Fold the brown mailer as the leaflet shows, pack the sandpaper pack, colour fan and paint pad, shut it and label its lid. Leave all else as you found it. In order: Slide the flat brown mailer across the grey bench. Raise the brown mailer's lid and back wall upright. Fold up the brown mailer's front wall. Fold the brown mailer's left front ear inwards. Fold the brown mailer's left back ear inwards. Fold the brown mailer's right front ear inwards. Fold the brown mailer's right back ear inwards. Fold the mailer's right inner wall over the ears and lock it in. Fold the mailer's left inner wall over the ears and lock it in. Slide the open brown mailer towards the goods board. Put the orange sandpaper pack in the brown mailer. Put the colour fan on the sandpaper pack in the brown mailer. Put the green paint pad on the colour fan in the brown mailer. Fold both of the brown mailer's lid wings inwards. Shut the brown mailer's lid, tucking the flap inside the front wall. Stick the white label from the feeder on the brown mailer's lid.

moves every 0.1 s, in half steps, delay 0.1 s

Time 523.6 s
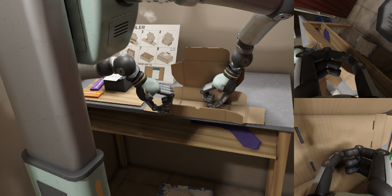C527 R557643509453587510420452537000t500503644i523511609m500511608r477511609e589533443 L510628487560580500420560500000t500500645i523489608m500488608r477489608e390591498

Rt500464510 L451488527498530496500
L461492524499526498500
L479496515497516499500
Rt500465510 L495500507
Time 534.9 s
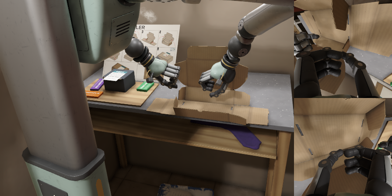C527 R558627507467588534413458527000t500494647i523511609m500511608r477511609e595524422 L523622523565576502433556549000t500500645i523489608m500488608r477489608e412540558

R504464507529502483500 L515496503
R506464512529502483500 L515498503501500497500
R508462521531502482500 L515498503
R510462524531504482500 L513500503
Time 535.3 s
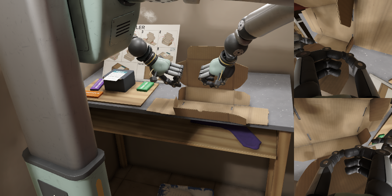C527 R559619510479582553408465519000t500500645i523511609m500511608r477511609e595522410 L527622524566575501434557549000t500500645i523489608m500488608r477489608e414541558

R511464526529504483500 L511498503501502497500
R511464526529504483500 L508498503e512496501
R509468522528502484500 L507498501
R505478515519502488500
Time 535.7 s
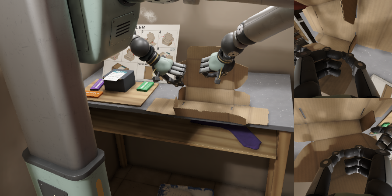C527 R562611516491571570405473515000t500500645i523511609m500511608r477511609e594523403 L530621525567574501435558550000t500500645i523489608m500488608r477489608e416541558

L501498502
R498496501
hold
hold
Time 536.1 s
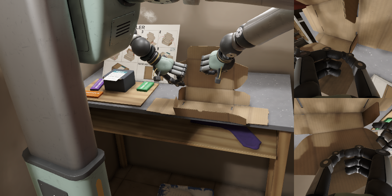C527 R563609517494567574404476514000t500500645i523511609m500511608r477511609e594523402 L531621525567574501435558550000t500500645i523489608m500488608r477489608e417540558

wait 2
R495498498 L494498496
hold
L496498497
hold
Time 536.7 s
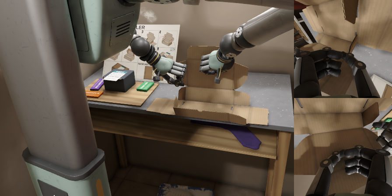C527 R563609517494567574404476514000t500500645i523511609m500511608r477511609e594523402 L530621525567574501435558550000t500500645i523489608m500488608r477489608e417540558

hold
R503498501 L504504495
R505498506 L511508495
R508498507 L509512495
R506498504e502496508 L502514495
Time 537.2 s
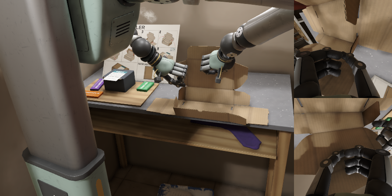C527 R564609518494567574404476514000t500500645i523511609m500511608r477511609e594523402 L532622524567574501435558550000t500500645i523489608m500488608r477489608e419541557

R500494500e503492505 L495512489
R496490497 L490508485
R496492497 L487510480
R498492501 L488512477
